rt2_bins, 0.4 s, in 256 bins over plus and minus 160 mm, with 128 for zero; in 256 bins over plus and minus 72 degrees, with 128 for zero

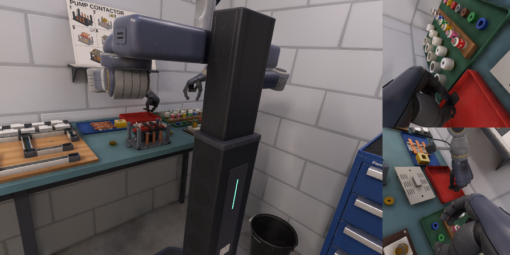R 402 -305 183, 0 0 -100, 81 58 0, 36, tips 15 21 124, 24 72 125, 7 73 126, -10 40 66, -22 39 60. L 629 -176 70, 42 1 -91, -1 100 0, 2, tips 16 -36 124, 16 -60 125, 7 -45 62, -10 -43 56, -22 -42 51. Base. Camera -472 450 390, 71 -63 -31, -63 -77 9

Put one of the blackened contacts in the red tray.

0 128 128 128 128 128 128 159 128 128 128 128 128 128 128 128 128 128 128 128 128 128 128 128 125 96 124 124 126 255 128 128 128 128 128 128 128 128 128 128 128 128 128 128 128 128 128 128
